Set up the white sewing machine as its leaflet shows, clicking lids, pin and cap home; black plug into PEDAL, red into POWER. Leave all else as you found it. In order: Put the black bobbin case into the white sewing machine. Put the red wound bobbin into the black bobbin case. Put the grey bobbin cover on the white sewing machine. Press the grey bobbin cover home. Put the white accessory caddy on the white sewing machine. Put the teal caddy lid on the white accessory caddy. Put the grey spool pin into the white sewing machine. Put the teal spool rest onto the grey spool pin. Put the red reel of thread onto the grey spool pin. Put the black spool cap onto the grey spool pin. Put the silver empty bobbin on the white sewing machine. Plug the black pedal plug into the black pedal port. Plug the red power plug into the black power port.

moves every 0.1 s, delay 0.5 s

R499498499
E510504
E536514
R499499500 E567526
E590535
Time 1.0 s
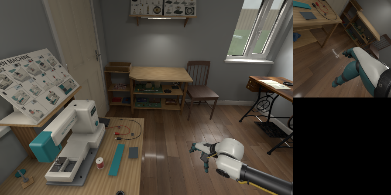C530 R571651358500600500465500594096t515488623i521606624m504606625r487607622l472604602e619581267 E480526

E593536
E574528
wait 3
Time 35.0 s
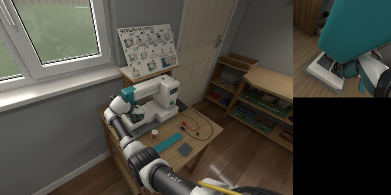C537 R491651396504600504573495568008t515529625i516560626m506544568r490541561l479540555e504610304 E467534

Rt501499500i500505500m500499503r500499503l500499503
Ri500502500m500500505
R500497499m500500503r500500502l500499502
R500489499t500502500m500500502r500500502
R500481499t500501500m500500501
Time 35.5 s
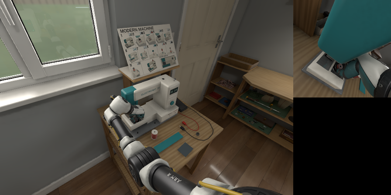C537 R491651396504600504573495568012t514527625i515563626m506544568r490541561l479540555e504610304 E467534

R500476498m500500501
R500478498
R499485498
hold
R500498499
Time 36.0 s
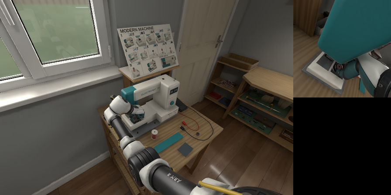C537 R491650396504600504573495568015t515526625i515568626m506543573r490540565l478539559e504610304 E467534

hold
hold
hold
Rt500499500i500501500m500500501
Rt499491502i501511502m499501512
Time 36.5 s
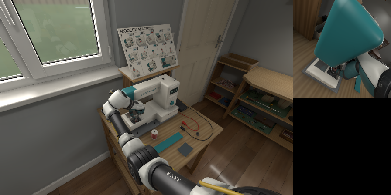C537 R490642395504600504573495568014t515526625i515568626m507543574r490540565l478539559e504609304 E467534

Rt499477502i503524502m498511533
Rt500468499i506532499m498539547
Rt501470497i506526497m498559538
Ri506516496m502548518
Rm502529503
Ri502502499m502511499
hold
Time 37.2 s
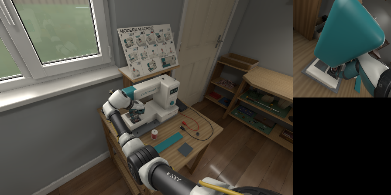C537 R491642396504600504573495568039t514512627i517585628m505547597r490540565l478539559e504609304 E467534

R503499495t500506501i500493501m500495500
R515503482t500509502i500493502m500496500
R529507470t499505501i500495501m500495500
R538509465500500501500t499506501i500497501m500498500
R541509468t500499500i499500500
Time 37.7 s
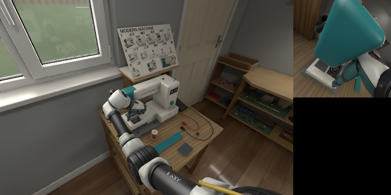C537 R491642396504600504573495568096t515488623i524606624m506605625r490540565l478539559e504609304 E467534

R543510472500501501500t500499500i500501500
R545510477499501501500i500501500
R546509478499501501500
R546508478499502500500
R546508477499502500500
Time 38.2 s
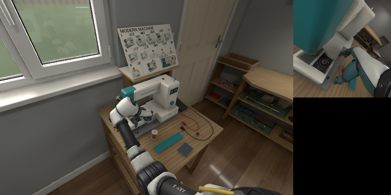C537 R503646384503600504573495568088t515496625i524598626m506600625r490540566l478539559e512620296 E467534

R546508478
R547509478499502500500
R546509478
R543509479499502500500
R541509480
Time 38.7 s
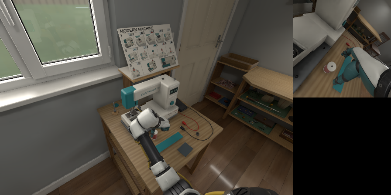C537 R527651373501600503575497566090t515494625i524599626m506599625r490540566l478539559e535630286 E467534

R534507484500502500500
R529506486
R521504490
R515503492499501499500
R507501496
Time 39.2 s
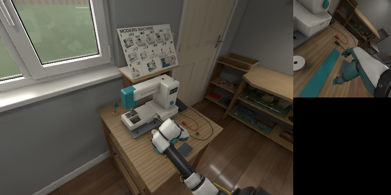C537 R550657362501600502577498564090t515494625i524599626m506599625r490540566l478539559e566629277 E467534

hold
hold
hold
hold
hold
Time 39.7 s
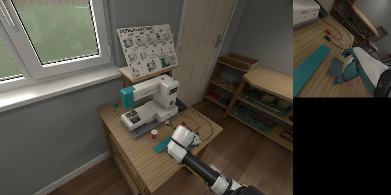C537 R562660356501600501578498563090t515494625i524599626m506599625r490540566l478539559e587618273 E467534

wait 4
R499499500
hold
hold
R499500500
R499505500500499500500
R499511500
R500513499500499500500
R499511500
R499508500
R499506500
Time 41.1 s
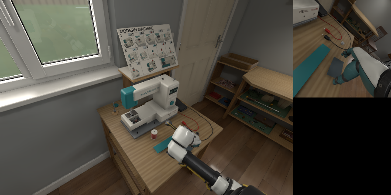C537 R563661357501600501578498563090t515494625i524599626m506599625r490540566l478539559e588618273 E467534

R500502499501499500500
hold
hold
R499499500
hold
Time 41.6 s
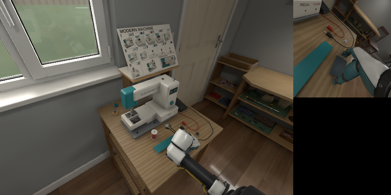C537 R563667357501600501577499564090t515494625i524599626m506599625r490540566l478539559e584621271 E467534

hold
hold
hold
hold
R499500499
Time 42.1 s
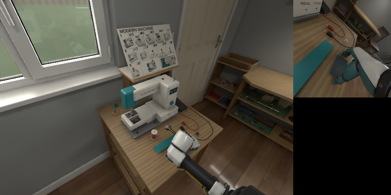C537 R563668357501600502576498565090t515494625i524599626m506599625r490540566l478539559e585621270 E467534

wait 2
R500500500t500504500i500496500m500495500
hold
Rt500504500m500494501
R499499499t500505500i500497499m500494500
Rt500506500i500497499
Rt500505500i500496500m500495500
Rt500506500i500494500m500495500
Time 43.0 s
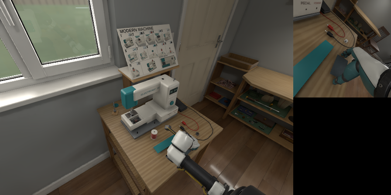C537 R563668357501600502576498565088t515495624i524597626m506598625r490540566l478539559e584621270 E467534

Rt500507500i500493500m500495500
Rt500502500m501500500
Rt500505501i500499500m500499500
R499499500r500500499l501500499
Ri500500501r500500498l501501498
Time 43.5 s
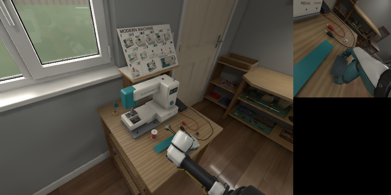C537 R563668357501600502576498565077t515499624i524592625m506591625r490540566l478539559e585621270 E467534

hold
hold
hold
R493479502500501499500t501505500r499501499
R484461505
R469461511501502498500
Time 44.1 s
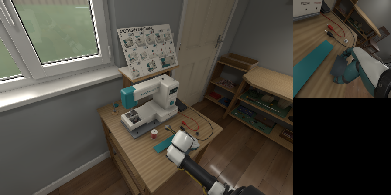C537 R563668357501600502576498565075t515500624i524590625m506590625r490540565l479539558e585621270 E467534

R456474515500503498500
R448481519501504498500
R447481522502504498500
R450482522502503499500
R451483523502503499500
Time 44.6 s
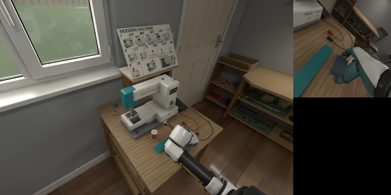C537 R558658358502600502577497564075t515501624i524590626m506591625r490541563l479540557e583621273 E467534

R451487522
R449491521501500500500
R450494520501498501500
R453496519501498502500
R460495518500500502500
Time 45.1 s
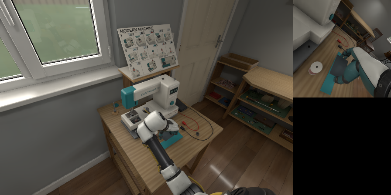C537 R533649369505600504581494558075t515501624i524590626m506591625r490541563l479540557e545631283 E467534

R468494516498502502500
R476494512497502502500
R482495508498502502500
R491496504
hold
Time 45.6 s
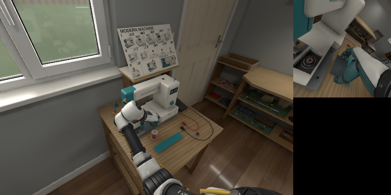C537 R508646380504600504581494559075t515501624i524590626m506591625r490541563l479540557e518624292 E467534

R500498499
hold
hold
hold
hold
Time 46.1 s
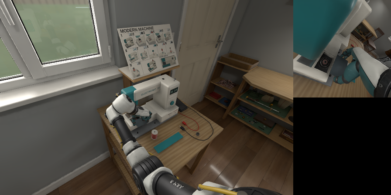C537 R498644385502600501583498556075t515501624i524590626m506591625r490541563l479540557e508616299 E467534

hold
R500498498
R501498498
hold
Rt499504501i500498500l500500499
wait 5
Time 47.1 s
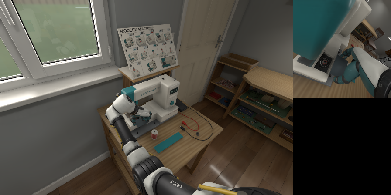C537 R499644385502600501583498556075t515501624i524590626m506591625r490541563l479540557e508616299 E467534

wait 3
R495499505
R490500512
R487500514
R488500513t501504500
R490500512
R492499510
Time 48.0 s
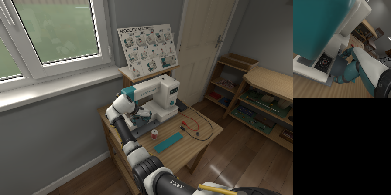C537 R499644385502600501583498556075t514501625i524590626m506591625r490541563l479540556e508616299 E467534

R493500508501500500500
R494502506
R496503504
R499504501
R500503499501500501500
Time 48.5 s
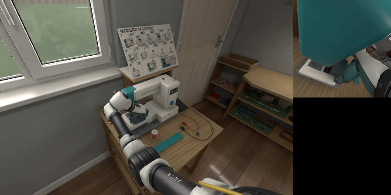C537 R493646392502600501583498556075t515501624i524590626m506591625r490541563l479540556e504609304 E467534

R500503498
R500500499
hold
hold
Rt500502500i500499500m500499500
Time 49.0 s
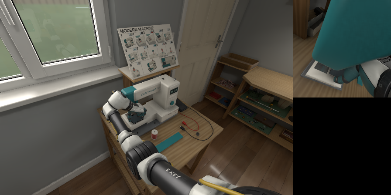C537 R491648395502600501583498556075t515501624i524590626m506591625r490541563l479540556e502606307 E467534

Rt501500500i500501500m500500501
Rt500498500i500502500m500502500
Rt500496500i500504500m500505500
Rt500496500i500504500
hold
Rt500499500
hold
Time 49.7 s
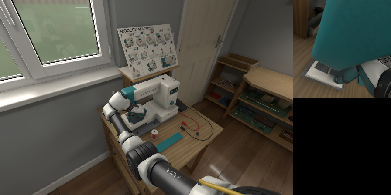C537 R491649395501600502583498556075t515500624i524591626m506591625r490541563l479540556e503606306 E467534

R499495497
R499488494
R498486490i500501500m500501500r500500501l500500501
R496491484t500501500r500500502l500500502
R495496479i500501500l500499502
R495497478r500500502l501499502
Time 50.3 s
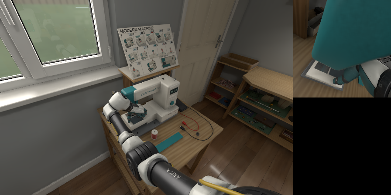C537 R491649395501600502583498556084t515496624i524595626m506596625r490541563l479540556e503606306 E467534

R495497479
R495498480r500499501
R496498484
R498498491
hold
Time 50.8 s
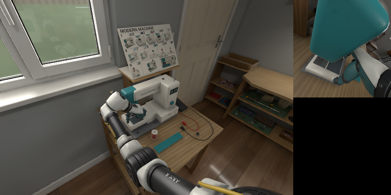C537 R489645389501600502583498556085t515497624i524596626m506597625r490541564l478540558e502610302 E467534

hold
hold
R491498505
R483499511
R480499513
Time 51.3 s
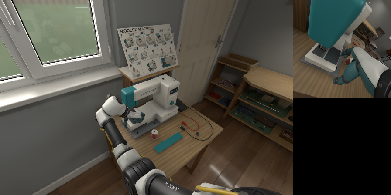C537 R488645382501600502583498556085t515497624i524596626m506597625r490540566l479539559e501614296 E467534

R484500510
R490501506500500500500
R494503502
hold
R499500499
hold
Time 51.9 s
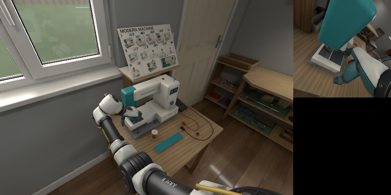C537 R482645385501600502583498556085t515497624i524596626m506597625r490540566l479539559e498609299 E467534

hold
hold
R500499498
R500501498
R500503499
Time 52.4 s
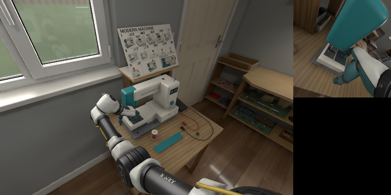C537 R479647387501600502583498556085t515497624i524596626m506597625r490540566l479539559e496606301 E467534

R500503499
R500503499
R500503498
R500504498
R500506498
R500507498
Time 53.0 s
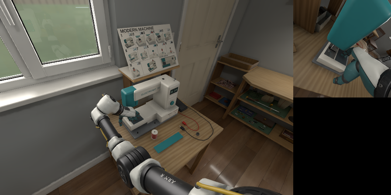C537 R479648387501600502583498556085t515497624i524596626m506597625r490540566l479539559e496606301 E467534

R500509498
R500510498
R500510498i500501500m501501502
R500510498
R500510498
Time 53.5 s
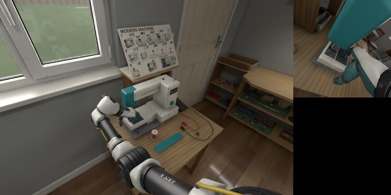C537 R480649388502600503583497556085t515497624i524596626m506596624r490540566l479539559e496606302 E467534

R500508498
R500506498m501502503
R500504498
R500502498
R500500498
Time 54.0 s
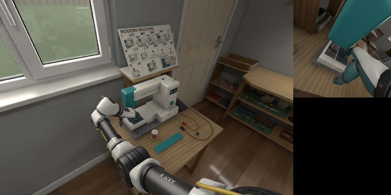C537 R480650389504600504583495556085t515497624i524597626m506596624r490540566l479539559e496606302 E467534

R500498498
R500496498
R500495499m501502500
R500494499
Rm500499499
Rm499499499
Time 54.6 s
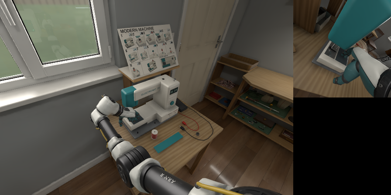C537 R479649388503600503583496556085t515497624i524597626m506596626r490540566l479539559e496606302 E467534

R500498498m499499499
hold
R500497498
R503492494
R506487490
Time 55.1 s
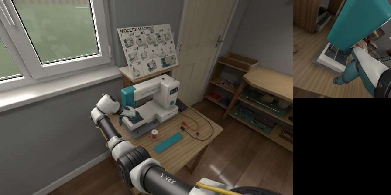C537 R479647387501600502583498556086t515497624i524597626m507598626r490540566l479539559e496606301 E467534

R505489491
hold
hold
hold
R500498499501500500500
hold
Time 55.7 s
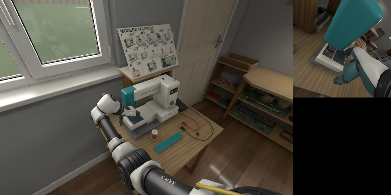C537 R481645385501600502583498556085t515497624i524597626m506597626r490540566l479539559e497608300 E467534

hold
hold
B499499501
B498497503
B496495504
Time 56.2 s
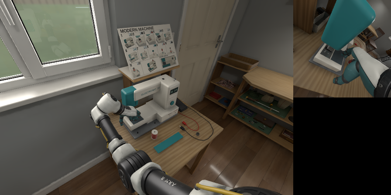C537 R481644385501600502583498556085t515497624i524597626m506597626r490540566l479539559e497609299 E467534

B495493505
B494492507
B493491509
B492489510
B491487511
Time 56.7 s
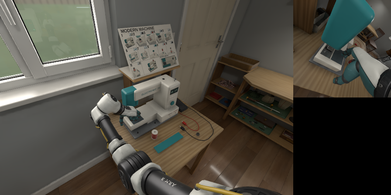C537 R481644385501600503583498556085t515497624i524597626m506597626r490540566l479539559e497609299 E467534

B490486512
B488484514
B487482516
B486481517
B486480518
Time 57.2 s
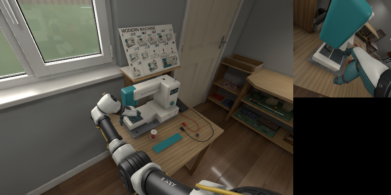C537 R482644385501600503583498556085t515497624i524597626m506597626r490540566l479539559e497609299 E467534

B485479519
B483477520
B482475521
B482474522
B481472524
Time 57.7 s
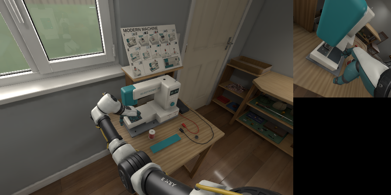C537 R481644385501600502583498556085t515497624i524597626m506597626r490540566l479539559e496609299 E467534

B479471525
B478470526
B478469527
B478468528
B477467529
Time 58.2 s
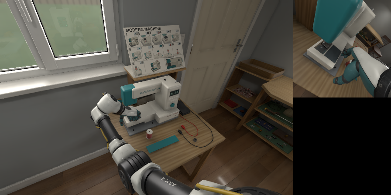C537 R481644385501600503583498556085t515497624i524597626m506597626r490540566l479539559e496609299 E467534

B476466530
B475464531
B474462532
B473462533
B472462534
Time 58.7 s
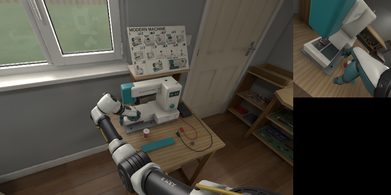C537 R481644385501600502583498556085t515497624i524597626m506597626r490540566l479539559e496609299 E467534

B472460535
B472460535
B471458536
B471458536
B470456537
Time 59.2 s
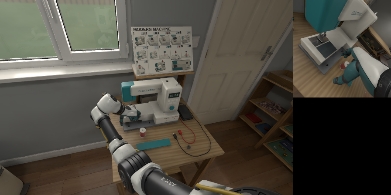C537 R481644385501600502583498556085t515497624i524597626m506597626r490540566l479539559e496609299 E467534

B470456538
B469455539
B469455539
B469455539
B469455539
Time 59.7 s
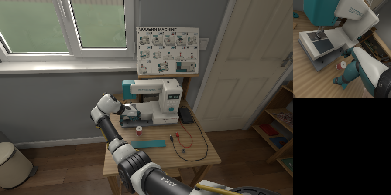C537 R481644385501600502583498556085t515497624i524597626m506597626r490540566l479539559e495609299 E467534

B468454540
B468454540
B468453540
B468454540
B467453541
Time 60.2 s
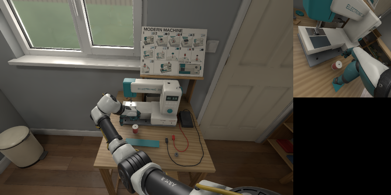C537 R481644385501600502583498556085t515497624i524597626m506597626r490540566l479539559e495609299 E467534

B467453541
B467453541
B468453540
B468453540
B468453541
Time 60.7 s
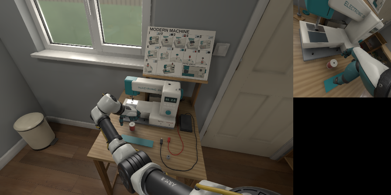C537 R481644385501600502583498556085t515497624i524597626m506597626r490540566l479539559e495609299 E467534

B468453540
B468454540
B468454540
B468454540
B469455539
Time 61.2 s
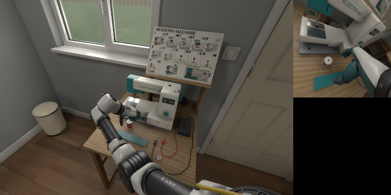C537 R481644385501600502583498556085t515497624i524597626m506597626r490540566l479539559e495609299 E467534

B470456538
B469455538
B469456538
B470457537
B471459536
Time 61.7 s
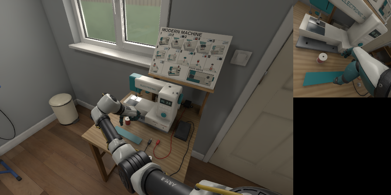C537 R481644385501600502583498556085t515497624i524597626m506597626r490540566l479539559e495609299 E467534

B471459536
B472459536
B473460534
B473461533
B474462533
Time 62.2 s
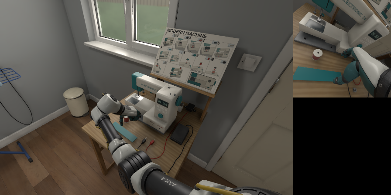C537 R481644385501600503583498556085t515497624i524597626m506597626r490540566l479539559e495609300 E467534

B475464532
B475465530
B475465530
B476466529
B478469528
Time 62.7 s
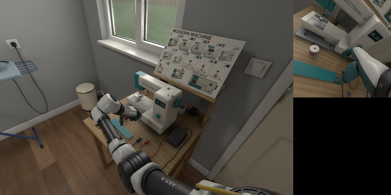C537 R481644385501600502583498556085t515497624i524597626m506597626r490540566l479539559e495609299 E467534

B479470527
B479470526
B479471525
B481474523
B482474522
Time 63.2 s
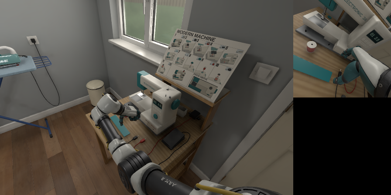C537 R481644385501600503583498556085t515497624i524597626m506597626r490540566l479539559e495609299 E467534

B483476521
B483477520
B484479519
B486480517
B487482516
